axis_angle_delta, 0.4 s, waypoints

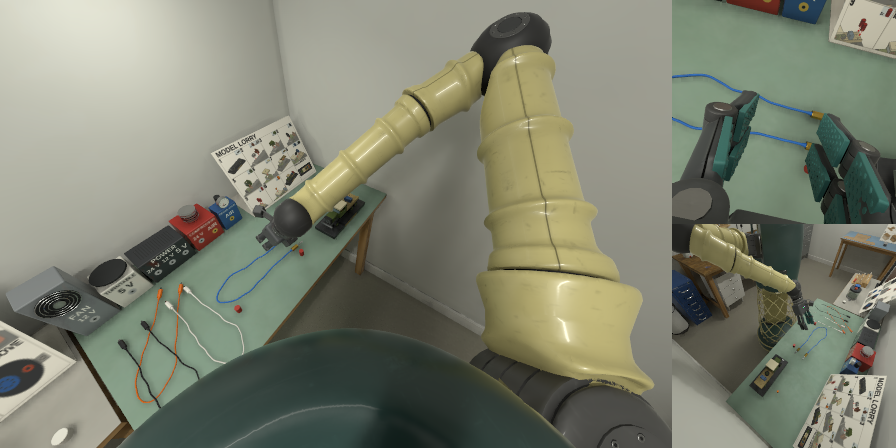R 590 74 943, 50 34 -79, 57 -82 1, 55. Base. Camera 126 -18 1487, 64 -15 -75, -23 -97 0

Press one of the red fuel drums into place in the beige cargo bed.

position: -9.0 11.3 -3.6; rotation: 0.12 -0.03 -0.99 2.3
base: 0.0 0.0 0.0
